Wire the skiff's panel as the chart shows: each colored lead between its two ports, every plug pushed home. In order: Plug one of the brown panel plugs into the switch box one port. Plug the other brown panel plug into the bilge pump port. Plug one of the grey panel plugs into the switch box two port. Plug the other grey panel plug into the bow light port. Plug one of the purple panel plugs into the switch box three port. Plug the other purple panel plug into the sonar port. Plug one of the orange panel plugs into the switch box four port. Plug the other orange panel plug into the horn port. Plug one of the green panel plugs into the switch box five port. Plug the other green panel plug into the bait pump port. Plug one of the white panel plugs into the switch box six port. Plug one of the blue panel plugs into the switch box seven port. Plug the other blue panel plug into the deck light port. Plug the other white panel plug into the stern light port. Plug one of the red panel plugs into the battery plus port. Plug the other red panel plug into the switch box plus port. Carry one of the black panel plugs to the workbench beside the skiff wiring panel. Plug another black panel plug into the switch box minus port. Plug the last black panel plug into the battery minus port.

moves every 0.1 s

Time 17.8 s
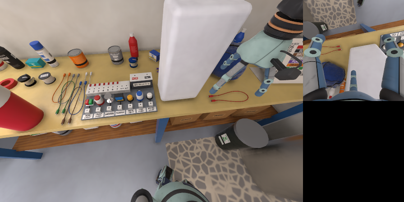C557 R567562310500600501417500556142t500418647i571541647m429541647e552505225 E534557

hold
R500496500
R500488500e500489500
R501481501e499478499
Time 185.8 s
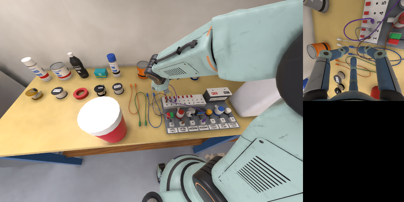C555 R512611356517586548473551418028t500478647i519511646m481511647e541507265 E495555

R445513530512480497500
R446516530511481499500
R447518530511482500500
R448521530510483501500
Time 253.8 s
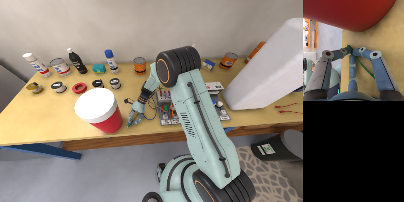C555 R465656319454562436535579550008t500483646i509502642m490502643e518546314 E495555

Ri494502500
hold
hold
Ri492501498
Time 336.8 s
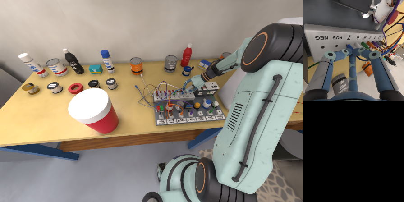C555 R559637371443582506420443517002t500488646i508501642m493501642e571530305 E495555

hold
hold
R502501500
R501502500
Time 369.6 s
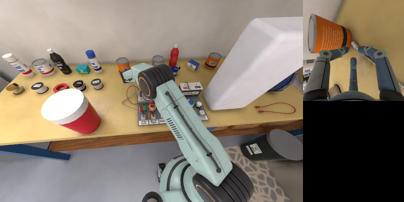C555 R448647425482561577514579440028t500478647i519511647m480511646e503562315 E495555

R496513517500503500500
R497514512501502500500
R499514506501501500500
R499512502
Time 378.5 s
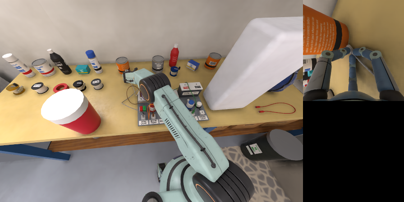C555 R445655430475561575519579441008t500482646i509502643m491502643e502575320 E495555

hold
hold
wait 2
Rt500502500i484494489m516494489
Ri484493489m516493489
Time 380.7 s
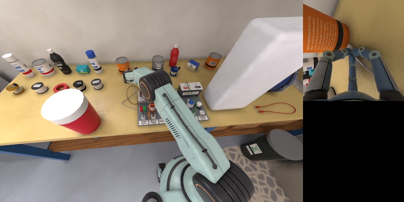C555 R446653428475561575519579442004t500486646i508500642m492500642e503571319 E495555

R506481483
R506472482501501501500
R506462482501501502500
R506451482500503503500
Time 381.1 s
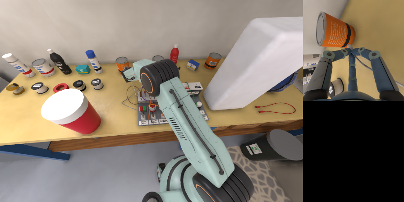C555 R448638421475560576516580443004t500486646i508500642m492500642e505556314 E495555

R506441483500505504500
R507436484501507506500
R508435484500509507500
R509435484499509508500
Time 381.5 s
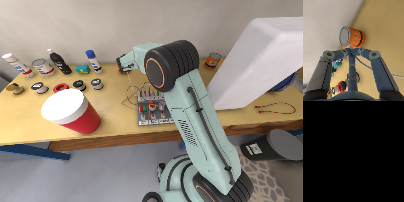C555 R451611414478557579502582442004t500486646i508500642m492500642e511538303 E495555

R509435483499508508500
R510434483500508509500
R511436482499508509500
R513436481498508510500
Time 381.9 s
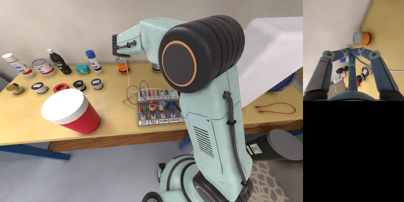C555 R456583406479554581484580442004t500486646i508500642m492500642e518524291 E495555

R515439479498507510500
R520442475498507510500
R525447471496506510500
R532457466494506509500
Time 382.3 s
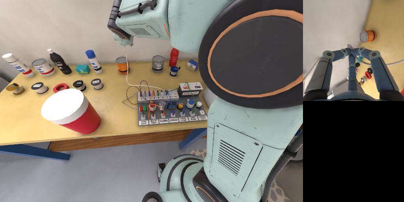C555 R466558394479554581466574442004t500486646i508500642m492500642e529513277 E495555

R538468461492506508500
R542481458491506507500
R547492457489507507500
R550502458487508506500
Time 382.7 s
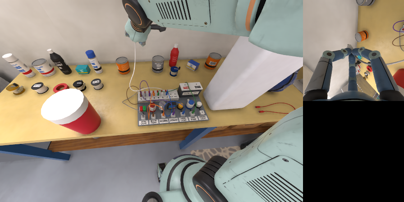C555 R485552376480562575452561437004t500486646i508500642m492500642e544505259 E495555

R552509460486509506500
R553516464486510506500
R555520469485511506500
R556524474485513506500
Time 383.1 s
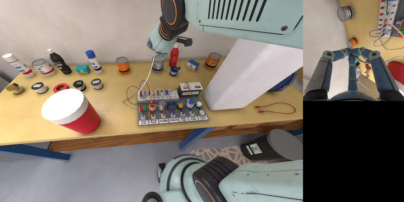C555 R508559361483575564437542434004t500486646i508500642m492500642e554503243 E495555

R557527477485515507500
R558529480485517508500
R558530484485518509500
R558532486485519510500
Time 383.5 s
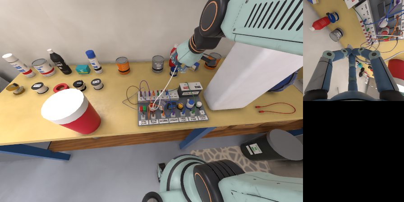C555 R533572352486585551418519446004t500486646i508500642m492500642e553504235 E495555

R557534487485521511500
R557537486485522513500
R556538486486522514500
R555540486487523516500
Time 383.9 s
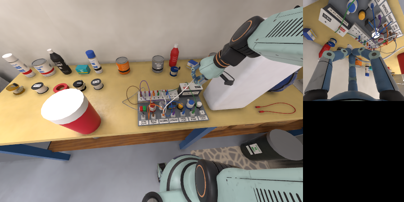C555 R557588345481591538404491473004t500486646i508500642m492500642e548503240 E495555

R552543485487524517500
R549546484488524519500
R545548484489523520500
R541552484489522520500
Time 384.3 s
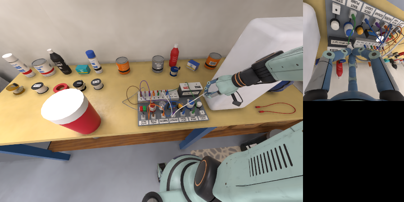C555 R577608338465588532409460511004t500486646i508500642m492500642e555504256 E495555

R534553486489519519500
R525552490490514515500
R516548494491508511500
R508536497493504507500
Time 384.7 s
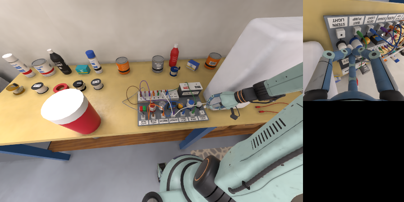C555 R586630334451583527423445533004t500485646i508500642m492500642e573512275 E495555

R503522499495502504500
R500510499
R500503499499500500500
hold
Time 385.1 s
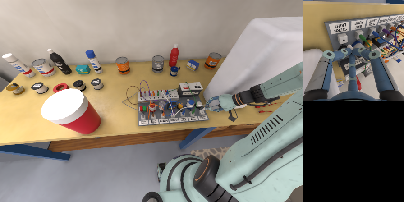C555 R587634334450583524425444535004t500486646i508500642m492500642e578515279 E495555

hold
hold
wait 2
R501505499
R502509498501500500500
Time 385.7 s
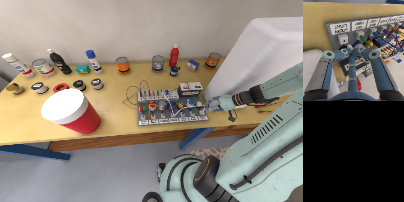C555 R587635333450583524425444535004t500486646i508500642m492500642e578515280 E495555

R502512498
R502511498501500500500
R501508500
R500504502
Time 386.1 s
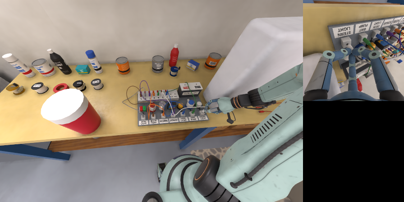C555 R588639333450583525425444535004t500486646i508500642m492500642e581517281 E495555

R499503502
R499503502
R499503502
R499504501t500498502
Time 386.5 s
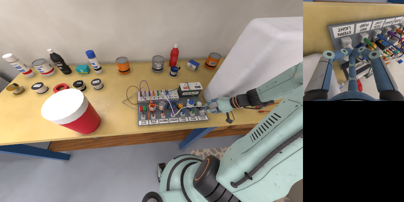C555 R587640334450583525425444535004t500486646i508500642m492500642e581518283 E495555

R499505501
R500505500
R500504500t500500501
Rt500501500
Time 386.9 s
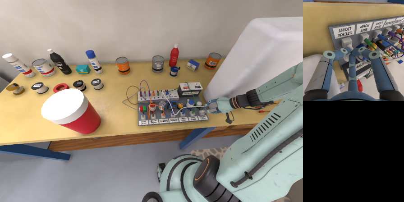C555 R588640334450583526425444535005t500484648i508500642m492500642e582518283 E495555

Rt500503499
hold
hold
R499506501
R499508500
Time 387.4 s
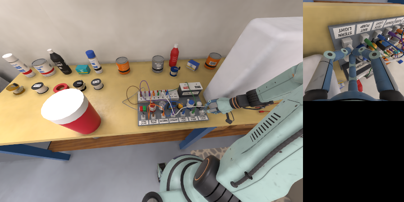C555 R588641334450583526425444535005t500485647i508501642m492501642e582518283 E495555

R499509500
R499508500
hold
R499506500
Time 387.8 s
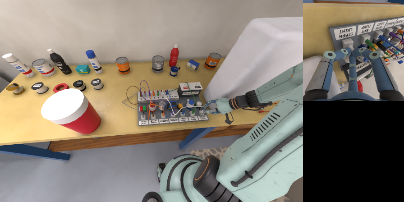C555 R588642334450582526425443534005t500486647i508502643m492502643e583519284 E495555

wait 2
Rt500491499i513510504m487511504
Rt500490499i515512505m485513505
R499504501t500492499i517513505m483514505
Rt500498500i508506502m492506502
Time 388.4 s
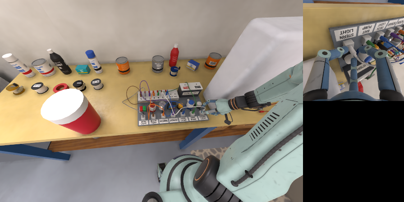C555 R587643334450583525425444535034t500477646i522513647m478514647e583520284 E495555

R500498499i500499500m500499500
R501497499i496497499m504496499
R503494499
R504491498
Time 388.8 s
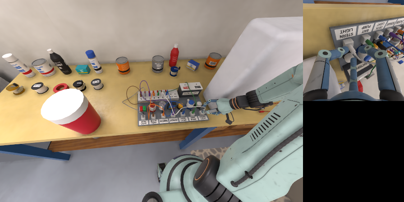C555 R588641333450583526425444535029t500477646i520511646m480511647e583519283 E495555

R507484496
R510477495499501501500
R511473495496505502500
R509471494492509504500
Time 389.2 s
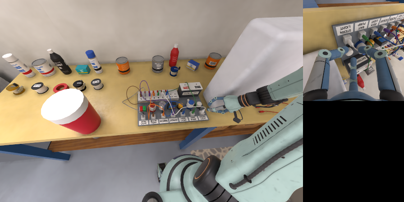C555 R592631331449583525428444541028t500477646i519511646m481511646e580515278 E495555

R505473495488514507500
R500475496484518510500
R497477496482521511500
R495479495480523511500
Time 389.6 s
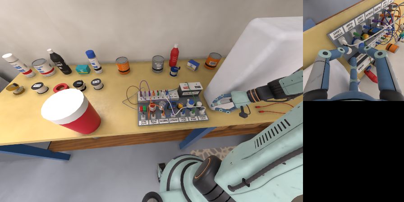C555 R592620329445581521452449571028t500477646i519511646m482511646e577513274 E495555

R493480494479524511500
R491481494479523510500
R490481493478522510500
R489482492477522510500
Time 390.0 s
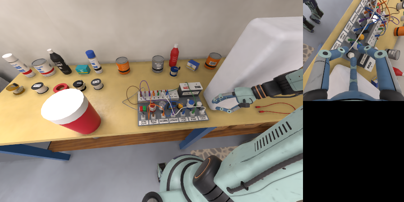C555 R588611325439578515488471595028t500477646i519511646m481511646e574511271 E495555

R489483492477522509500
R488483492477522508500
R488483491477521508500
R488484490476521508500
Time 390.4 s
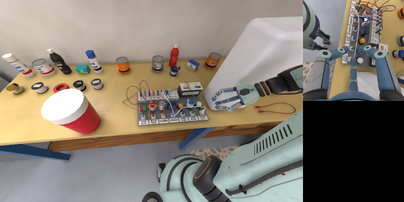C555 R582604321434574510522506597028t500477646i519511646m481511646e570509268 E495555

R487485490476521507500
R486486490476520507500
R486486489475520507500
R486487489474520506500
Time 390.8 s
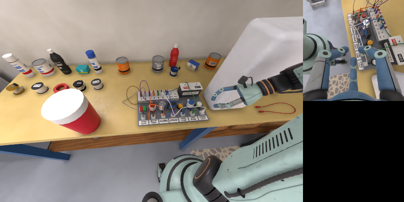C555 R576597317429570505547543577028t500477646i519511646m481511646e566507265 E495555

R485489489474519505500
R484492488474519505500
R484497488474519505500
R486502489474518504500
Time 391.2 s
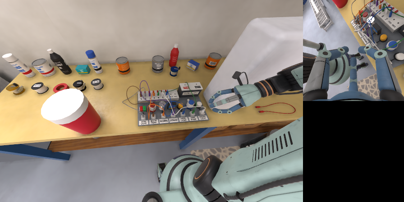C555 R569595312425566499560570539028t500477646i519511646m481511646e563506262 E495555

R489506492476516503500
R492509494479514502500
R495509497485510502500
R498507499491506501500
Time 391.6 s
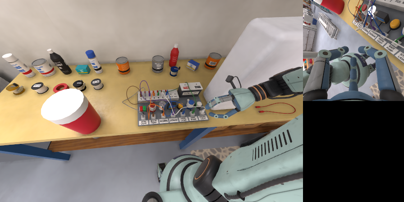C555 R566598309422562496562578507028t500477646i519511646m481511646e564507264 E495555

hold
R500501499499500500500
hold
R500500500
hold
B500499500
B499497500
